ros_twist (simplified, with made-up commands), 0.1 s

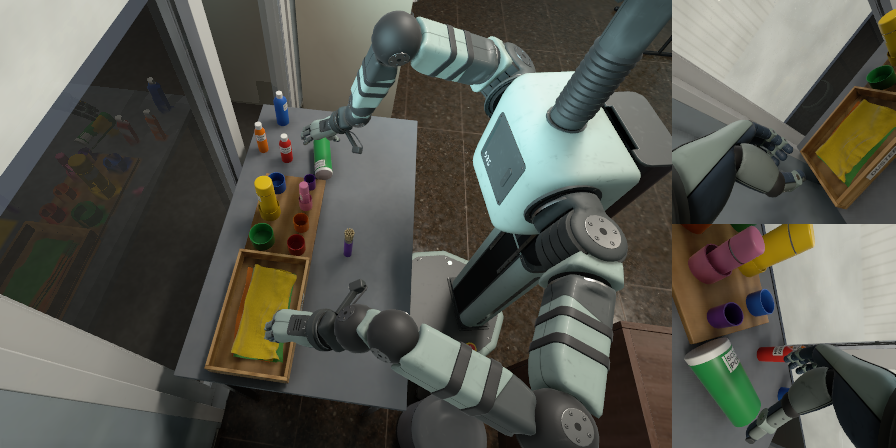R 479 -330 107, 0 -43 -90, 100 0 0, 81, tips 12 -10 103, 18 89 104, 3 90 105, -11 90 102. L 564 277 256, 13 -5 -99, -96 25 -14, 24, tips 12 -21 104, 17 -58 105, 3 -58 105, -10 -58 102. Base. Camera 500 461 971, -5 -50 -87, -100 7 1

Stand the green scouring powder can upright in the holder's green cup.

right_twist: {linear: {x: 0.002, y: -0.002, z: -0.008}, angular: {x: 0.00, y: 0.00, z: 0.00}}
right_gripper: {position: 0.081}
right_thumb: {thumb_x: 0.000, thumb_y: 0.000, thumb_z: 0.000}
right_index: {index_x: 0.000, index_y: 0.000, index_z: 0.000}
right_middle: {middle_x: 0.000, middle_y: 0.000, middle_z: 0.000}
right_ring: {ring_x: 0.000, ring_y: 0.000, ring_z: 0.000}
left_twist: {linear: {x: 0.000, y: 0.000, z: 0.000}, angular: {x: 0.00, y: 0.00, z: 0.00}}
left_gripper: {position: 0.025}
left_thumb: {thumb_x: 0.000, thumb_y: 0.000, thumb_z: 0.000}
left_index: {index_x: 0.000, index_y: 0.000, index_z: 0.000}
left_middle: {middle_x: 0.000, middle_y: 0.000, middle_z: 0.000}
left_ring: {ring_x: 0.000, ring_y: 0.000, ring_z: 0.000}
cmd_vel: {linear: {x: 0.000, y: 0.000}, angular: {z: 0.00}}
